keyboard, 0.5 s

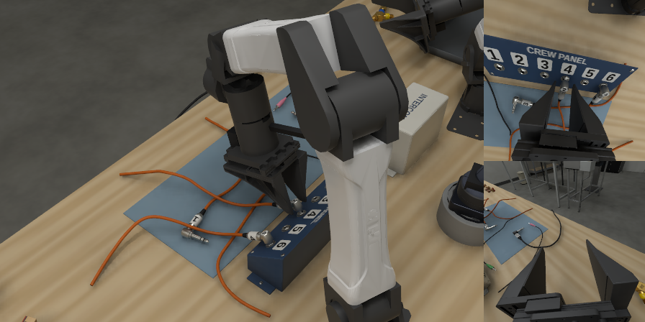R 261 605 1050, -93 36 -2, -7 -13 99, 75. L 61 654 589, 21 96 -19, -65 -1 -76, 30. Camera 724, -2 69 72, 100 3 0

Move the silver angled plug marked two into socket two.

L> a2 r5 w2 x27
